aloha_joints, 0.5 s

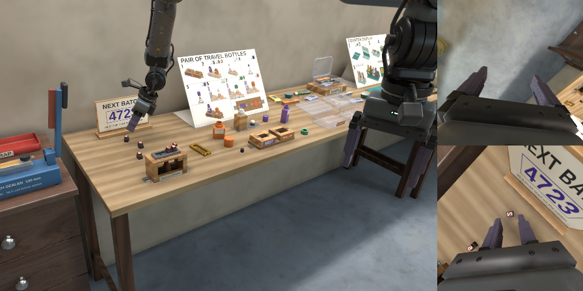R joints -9 71 -111 62 29 -21 1, -100 -746 68, 8 -46 -89, -99 -17 0, 35. L joints 93 -3 -112 80 -69 7 -29, 459 -60 328, 0 0 -100, -38 -93 0, 94. Torso joints 643. Base. Camera 990 -262 620, -87 -12 -47, -17 98 5
[1.622, -0.057, -1.947, 1.388, -1.201, 0.116, -0.498, 1.00, -0.163, 1.245, -1.935, 1.074, 0.499, -0.372, 0.026, 0.37, 0.643, 0.000, 0.000, 0.000]

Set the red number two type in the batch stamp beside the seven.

[1.622, -0.057, -1.947, 1.388, -1.201, 0.116, -0.498, 1.00, -0.166, 1.225, -1.930, 1.039, 0.488, -0.362, 0.037, 0.37, 0.643, 0.000, 0.000, 0.000]
